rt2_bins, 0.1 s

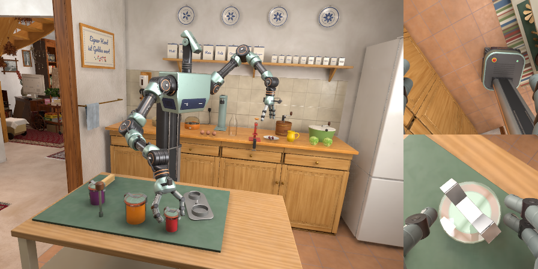R 552 -577 72, 57 -19 -80, -32 -95 0, 74, tips 0 -46 146, 12 45 147, -12 45 147. L 458 376 346, 0 0 -100, 0 -100 0, 126, tips 0 75 145, 12 -74 147, -12 -74 147. Base. Camera 1171 -1165 604, -62 75 -24, 76 65 5

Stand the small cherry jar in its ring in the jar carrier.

0 128 127 125 128 128 128 105 128 128 128 128 128 128 128 128 128 128 128 128 128 128 128 0 128 128 128 128 128 128 128 128 128 128 128 128
